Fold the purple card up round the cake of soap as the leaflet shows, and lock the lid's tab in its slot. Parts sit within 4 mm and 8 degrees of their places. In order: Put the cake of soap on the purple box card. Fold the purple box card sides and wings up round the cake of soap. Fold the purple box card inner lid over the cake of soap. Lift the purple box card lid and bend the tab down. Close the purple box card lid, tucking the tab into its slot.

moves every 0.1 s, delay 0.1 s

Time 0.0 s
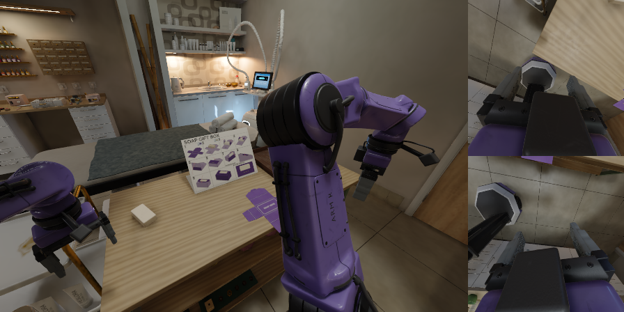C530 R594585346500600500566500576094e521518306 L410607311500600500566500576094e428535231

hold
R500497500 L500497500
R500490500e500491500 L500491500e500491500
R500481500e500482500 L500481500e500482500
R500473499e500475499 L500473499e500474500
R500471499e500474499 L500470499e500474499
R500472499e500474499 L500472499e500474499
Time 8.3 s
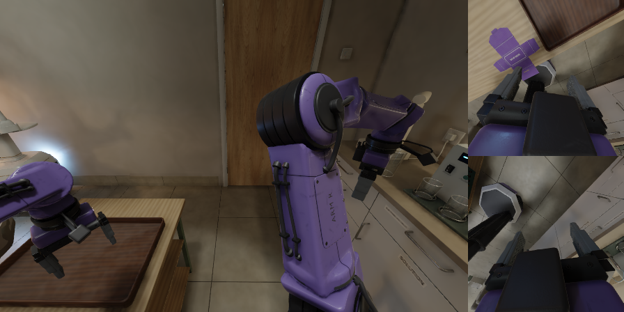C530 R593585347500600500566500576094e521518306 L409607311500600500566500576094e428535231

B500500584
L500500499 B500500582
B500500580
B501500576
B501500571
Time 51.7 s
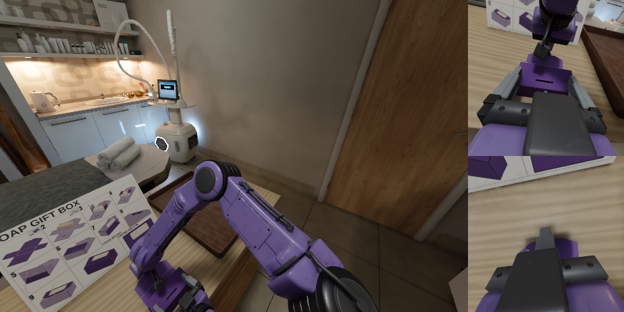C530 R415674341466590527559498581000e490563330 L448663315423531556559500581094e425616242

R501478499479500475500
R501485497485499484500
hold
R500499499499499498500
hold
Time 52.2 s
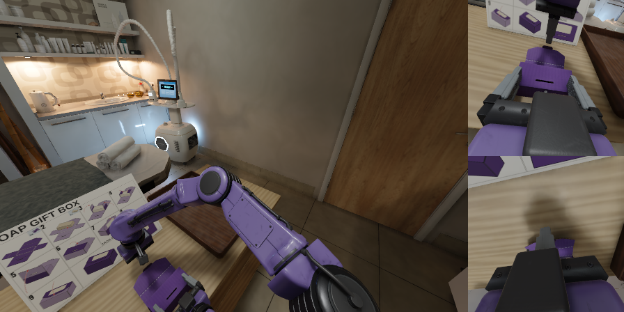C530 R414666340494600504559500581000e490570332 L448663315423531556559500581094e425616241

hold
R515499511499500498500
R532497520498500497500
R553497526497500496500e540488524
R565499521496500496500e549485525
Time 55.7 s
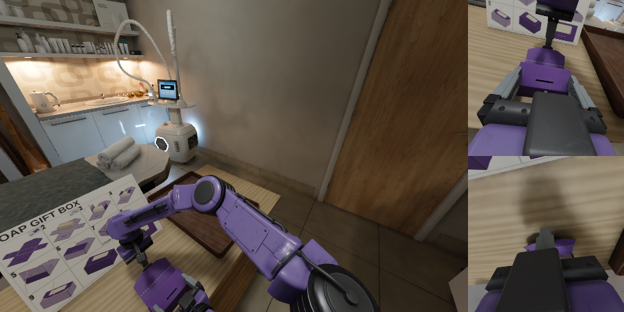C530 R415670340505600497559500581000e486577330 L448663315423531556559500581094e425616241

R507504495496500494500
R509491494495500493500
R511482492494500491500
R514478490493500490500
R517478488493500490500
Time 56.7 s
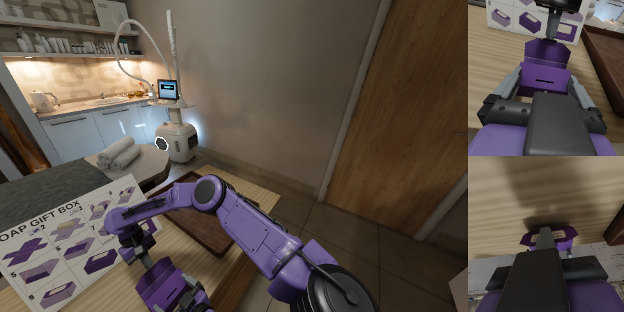C530 R427662330527594481559500581000e488575331 L448663315423531556559500581094e425616241

R524502483
R519504487
R514505490
R510505493
R508506495
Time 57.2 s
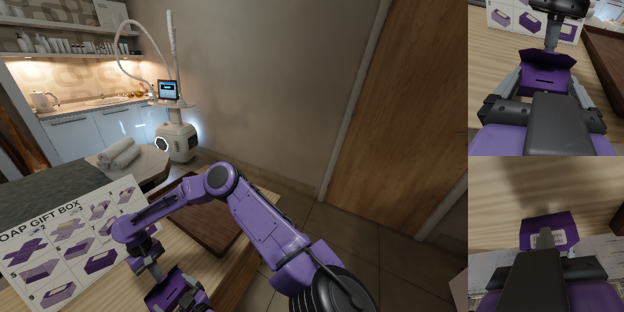C530 R437662323527594481559500581000e495568335 L448663315423531556559500581094e425616241

R507507496
R506508496
R504507498501500502500
R502506499503500504500
R499504501504500506500e508497504
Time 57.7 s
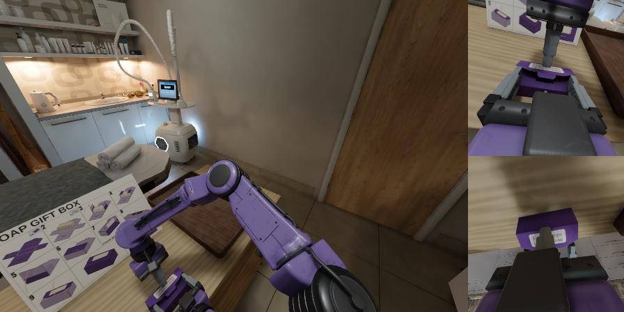C530 R440665321527594481559500581000e496568336 L448663315423531556559500581094e425616241

R498504502504500507500
R497504503504500506500
R497504503504500505500
R498504502
hold
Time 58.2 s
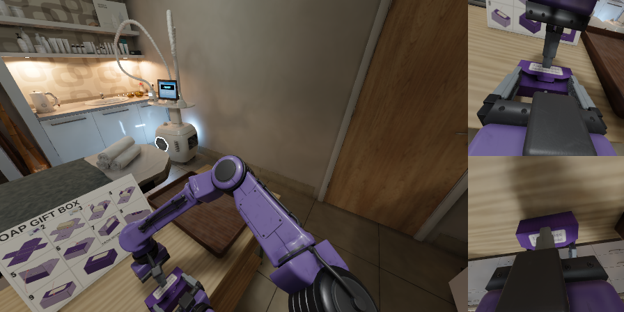C530 R439665322518598487559500581000e499566337 L448663315423531556559500581094e425616241

R499504501
hold
hold
R499504501501500501500
R499504501502500503500
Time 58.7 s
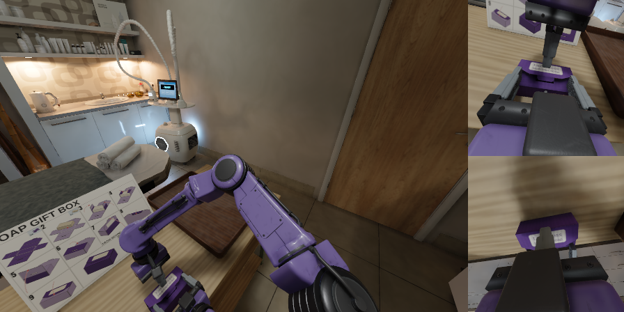C530 R439665322517598488559500581000e499565337 L448663315423531556559500581094e425616241

R499504501503500505500
R500504501504500506500
R501504500504500505500
R502504499503500504500
R503505498502500503500
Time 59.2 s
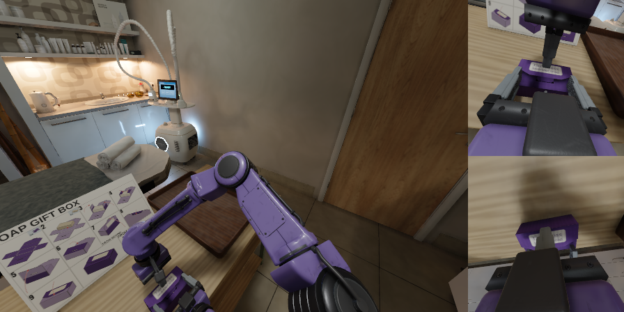C530 R439665322510599493559500581000e501563338 L448663315423531556559500581094e425616242

R504505498501500502500
R504505498501500501500
R504505498501500501500
R502505499501500502500
R502505499502500503500
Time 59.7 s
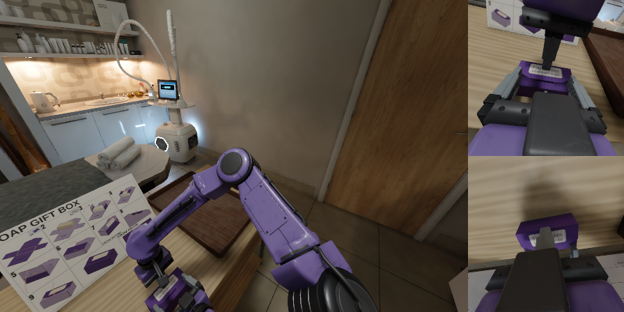C530 R440665321506600496559500581000e502560338 L448663315423531556559500581094e425616242

R502505499503500504500e504499502
R502505500503500505500
R501505500503500505500
R501504500503499504500
R501501500
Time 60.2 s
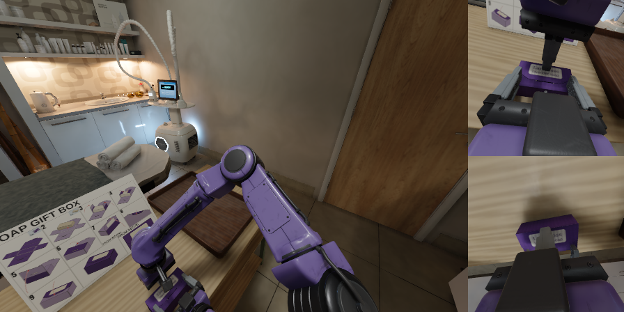C530 R440665321498600501559500581000e505559338 L448663315423531556559500581094e425616242

R500495500500500499500
R499485501498500497500
R497477503497500497500
R497481502
hold
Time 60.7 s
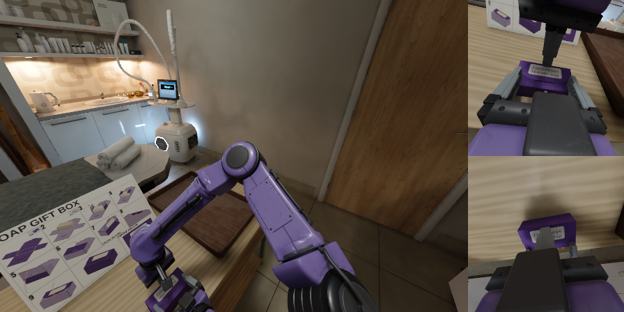C530 R440661321498600501559500581000e506556337 L448663315423531556559500581094e425616241

R499498501500500499500
hold
hold
R500491505500500500540 L501489495497500496500e492502494
R501480511500500500540e512494503 L502474489494500492500e483502489
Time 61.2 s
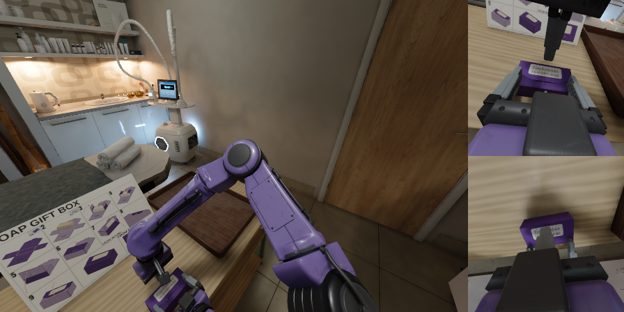C530 R440658322500600500559500581000e506555337 L448663315423531556559500581094e425616241

R501466517500500500540e519490503 L504458479488500482500
R502461518500500500540e521488502 L504453470483500475500
R502463517500500499540e516488500 L503456469482500474500
R502472513500500499514e512491500 L501465474485500480500e486503486
R501484508 L501480485491500488500e493498495
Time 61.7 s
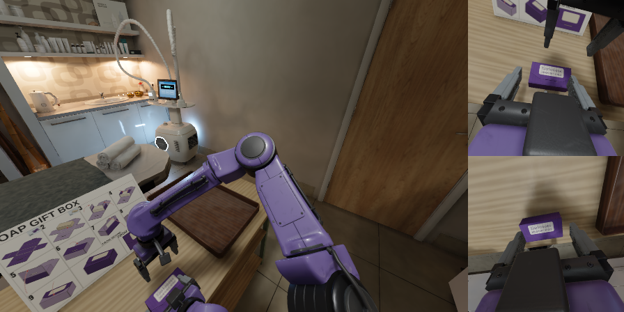C530 R440645328499600500559500581092e514551338 L450647306436560547559499581094e415618233

hold
hold
hold
hold
hold
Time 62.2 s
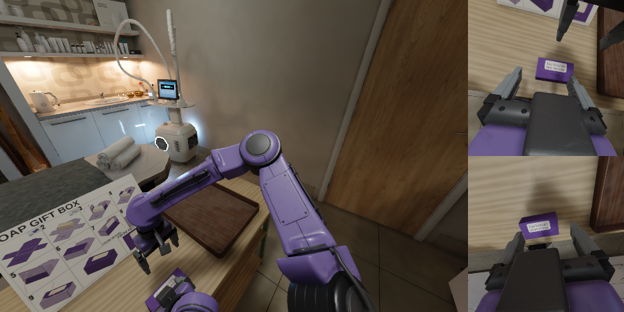C530 R441641330500600500559500581094e516549338 L450642302443570542559500581094e413618232

hold
hold
hold
hold
hold
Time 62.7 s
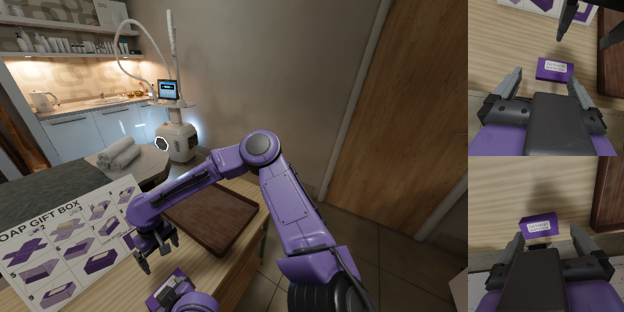C530 R441641330500600500559500581094e516549338 L450642302443570542559500581094e413618232

hold
hold
hold
hold
hold
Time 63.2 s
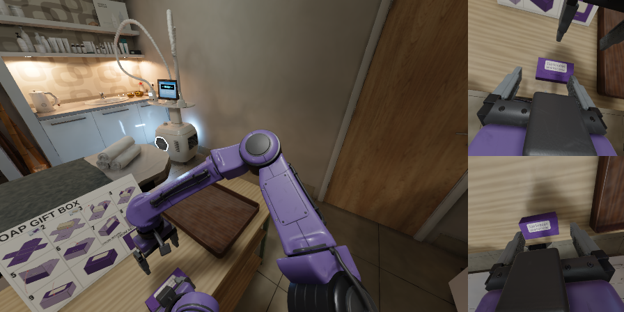C530 R441641330500600500559500581094e516549338 L450642302443570542559500581094e413618232

done
